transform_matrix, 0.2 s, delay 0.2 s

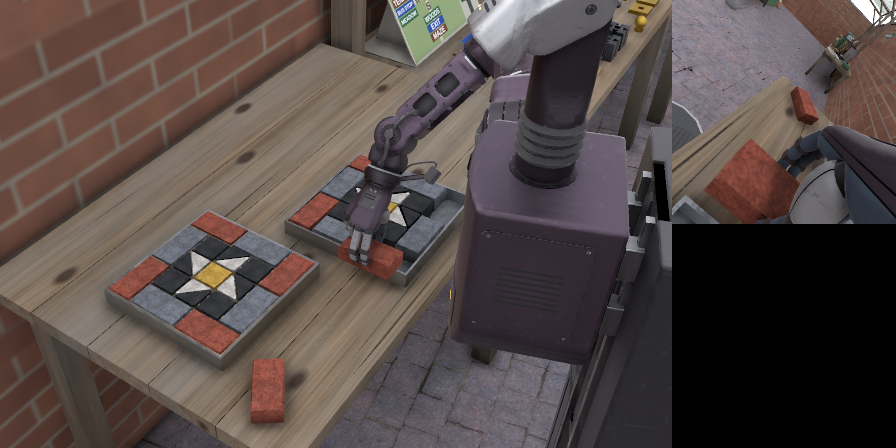R 287 -304 87, 0 0 -100, 30 95 0, 45, tips 13 10 104, 20 68 105, 5 68 105, -8 34 48, -18 34 43. Base. Camera 94 675 1002, 19 -73 -65, -97 -25 0
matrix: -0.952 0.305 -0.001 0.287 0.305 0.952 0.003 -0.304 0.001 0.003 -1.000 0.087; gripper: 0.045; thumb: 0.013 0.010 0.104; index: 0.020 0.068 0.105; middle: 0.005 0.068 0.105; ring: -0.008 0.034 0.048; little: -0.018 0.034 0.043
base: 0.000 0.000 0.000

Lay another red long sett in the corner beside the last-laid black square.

matrix: -0.946 0.325 -0.001 0.266 0.325 0.946 0.003 -0.355 0.002 0.002 -1.000 0.079; gripper: 0.030; thumb: 0.014 0.029 0.102; index: 0.019 0.058 0.104; middle: 0.005 0.058 0.103; ring: -0.008 0.035 0.048; little: -0.018 0.035 0.043
